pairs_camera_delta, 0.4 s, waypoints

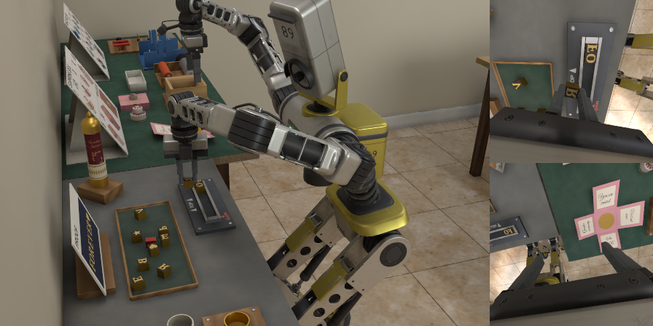R -156 -277 1730, 2 89 46, -26 -44 86, 110. L -150 41 1502, 2 89 46, 100 -5 7, 24. Base. Camera 823, -2 -89 -46

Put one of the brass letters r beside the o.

R: position x=+0 y=+0 z=+0 | L: position x=+31 y=+12 z=+49 rotation rx=+0.2 ry=-10.1 rz=-5.7 grip=-24 | base forward=+0 left=+0 turn_left=+0.0
